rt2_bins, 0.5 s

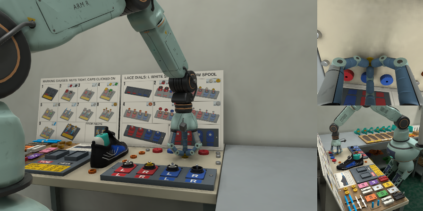R 553 -161 9, 0 0 -100, 34 94 0, 7, tips 0 -12 132, 10 6 132, -10 6 132. Base. Camera -264 -337 265, 95 31 -10, 30 -95 -4

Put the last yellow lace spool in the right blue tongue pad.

0 119 124 146 128 128 128 255 128 129 127 127 126 127 130 126 126 128 128 128
